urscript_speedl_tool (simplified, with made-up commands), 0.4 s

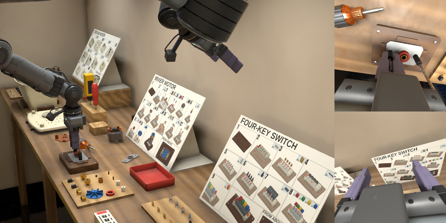R 153 239 1172, 66 65 37, 42 9 -90, 94. L -355 653 1607, 0 100 0, 45 0 -89, 12. Base. Camera 720, 0 31 95, 100 0 0

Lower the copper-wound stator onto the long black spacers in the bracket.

right: speedl(in_tool([0.000, 0.000, 0.000, 0.00, 0.00, 0.00]), a=5)
right: rq_move(0)
left: speedl(in_tool([0.000, 0.000, 0.000, 0.00, 0.00, 0.00]), a=5)
left: rq_move(182)
set_base([0.000, 0.000, 0.000])
